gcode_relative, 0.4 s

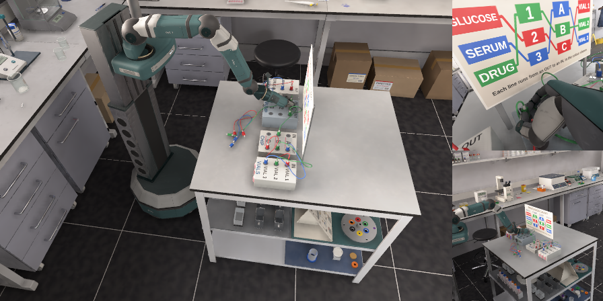R 754 223 82, 45 70 -56, 84 -55 -2, 1, tips 21 35 106, 18 57 109, 6 45 63. Base. Camera 1009 -1028 1173, -30 58 -76, 91 41 -5

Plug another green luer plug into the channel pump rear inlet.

G91 G1 X-0.1 Y0.4 Z-2.9 A0.0 B0.0 C0.0 S0.3
